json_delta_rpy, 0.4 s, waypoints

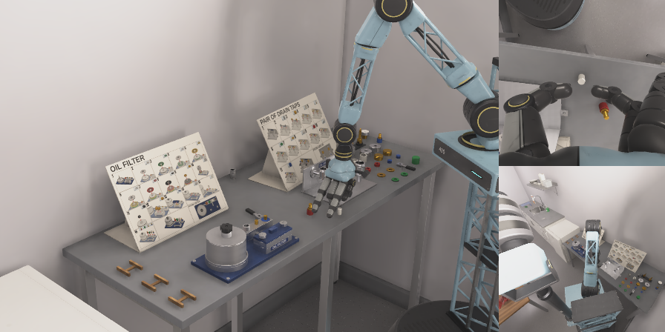R 488 -180 50, 0 0 -100, 81 58 0, 31, tips 0 -28 158, 30 125 157, 0 26 160, -30 124 157. Base. Camera 1492 1868 1209, -28 -87 -41, -95 30 1

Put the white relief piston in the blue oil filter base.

{"arm": {"position": {"x": 0.3, "y": -0.1, "z": -35.5}, "rotation": {"roll": -0.2, "pitch": 0.0, "yaw": -0.2}, "grip": 0.08, "thumb": {"thumb_x": 0.0, "thumb_y": 5.2, "thumb_z": -1.9}, "index": {"index_x": 0.0, "index_y": -2.4, "index_z": 1.4}, "middle": {"middle_x": 0.0, "middle_y": -9.3, "middle_z": -3.1}, "ring": {"ring_x": 0.0, "ring_y": -2.9, "ring_z": 3.4}}, "base": {"forward": -0.1, "left": 0.0, "turn_left": 0.0}}
